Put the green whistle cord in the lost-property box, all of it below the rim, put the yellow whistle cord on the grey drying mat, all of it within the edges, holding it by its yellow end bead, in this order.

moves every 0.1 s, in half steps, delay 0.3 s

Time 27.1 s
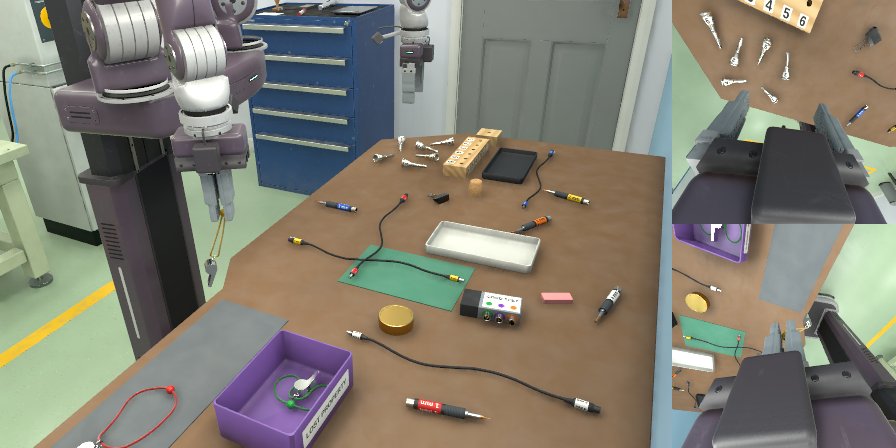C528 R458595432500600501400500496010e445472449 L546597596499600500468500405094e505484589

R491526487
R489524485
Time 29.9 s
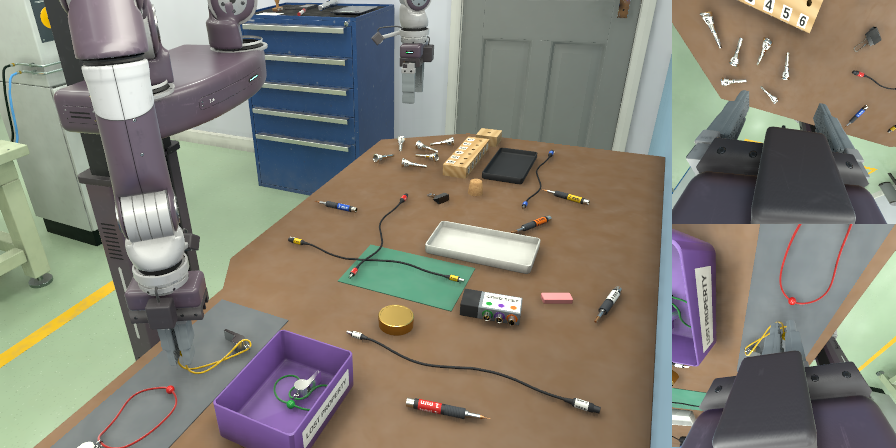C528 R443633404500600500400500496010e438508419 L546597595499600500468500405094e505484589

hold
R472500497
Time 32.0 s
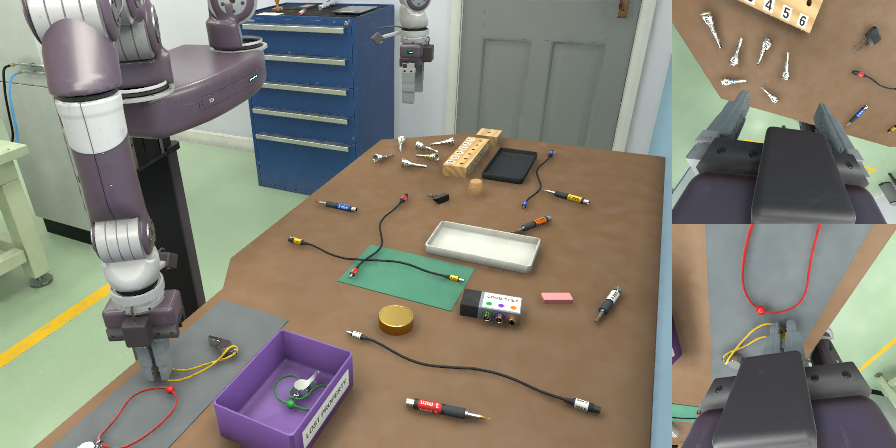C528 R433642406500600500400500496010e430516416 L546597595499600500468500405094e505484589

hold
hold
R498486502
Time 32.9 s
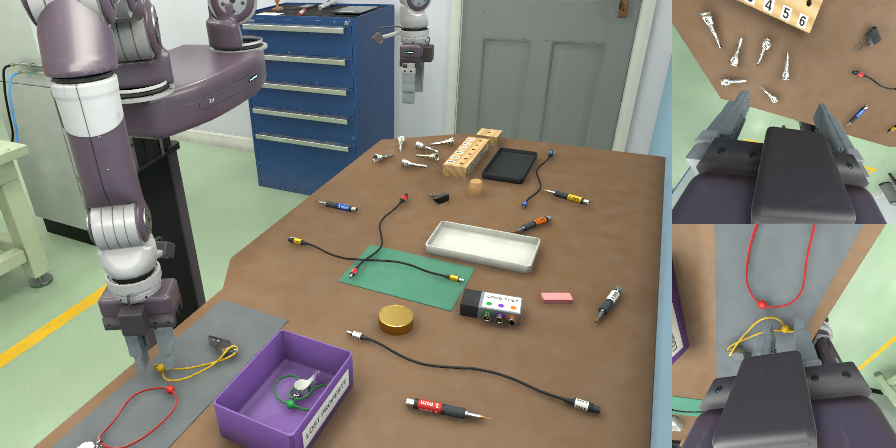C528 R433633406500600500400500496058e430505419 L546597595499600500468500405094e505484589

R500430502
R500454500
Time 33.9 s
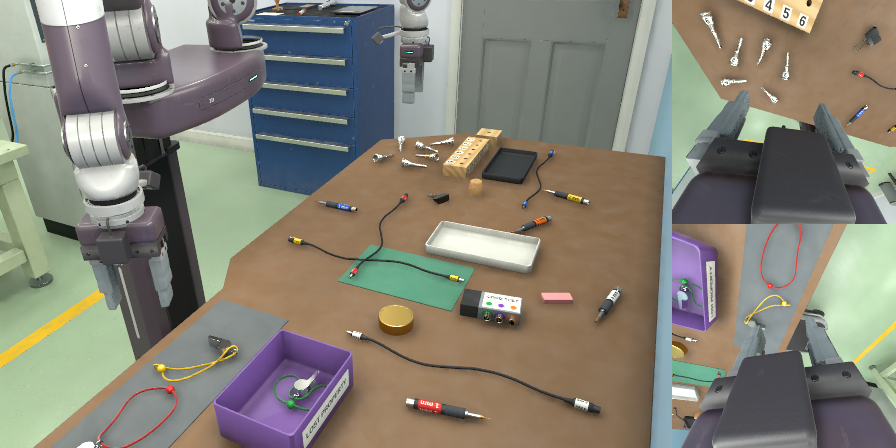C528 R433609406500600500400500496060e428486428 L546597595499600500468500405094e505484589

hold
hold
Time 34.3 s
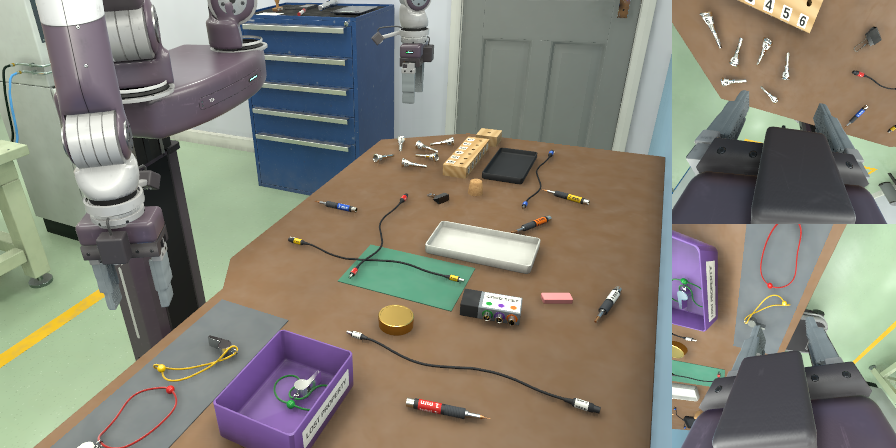C528 R433609406500600500400500496060e428486428 L546597595499600500468500405094e505484589

hold
hold
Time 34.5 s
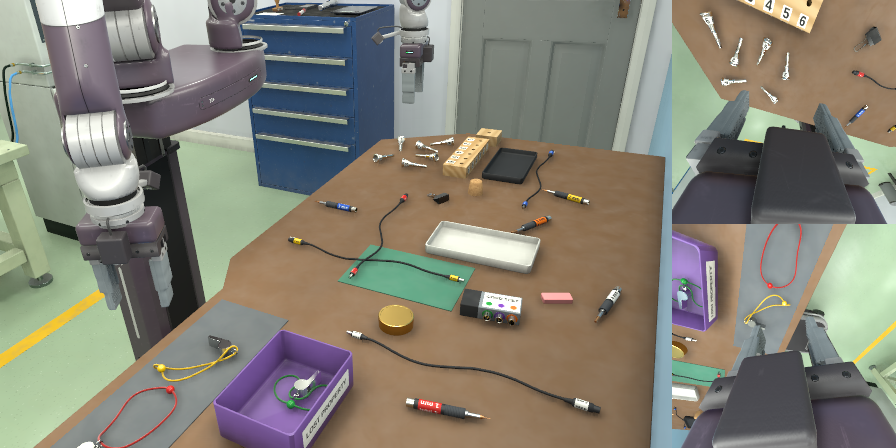C528 R433609406500600500400500496060e428486428 L546597595499600500468500405094e505484589

done
